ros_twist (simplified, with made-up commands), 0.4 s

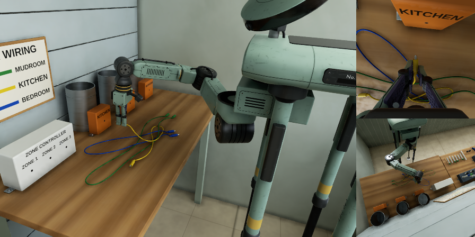R 712 -90 917, 7 -1 -100, 9 -100 2, 10. Base. Camera 157 811 1432, 28 -86 -43, -94 -33 5

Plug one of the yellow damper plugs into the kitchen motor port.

twist: {linear: {x: 0.080, y: -0.027, z: -0.033}, angular: {x: 0.03, y: 0.14, z: -0.16}}
gripper: {position: 0.000}
cmd_vel: {linear: {x: 0.000, y: 0.000}, angular: {z: 0.000}}
